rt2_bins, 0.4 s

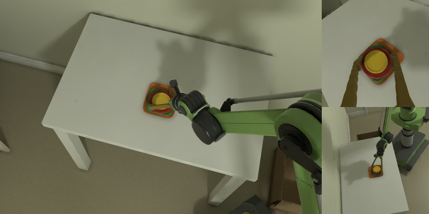R 808 105 49, 59 10 -80, 16 -99 0, 96. Camera 281 476 1338, 35 -25 -90, -50 -86 4

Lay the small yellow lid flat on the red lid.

0 109 125 172 128 128 128 0
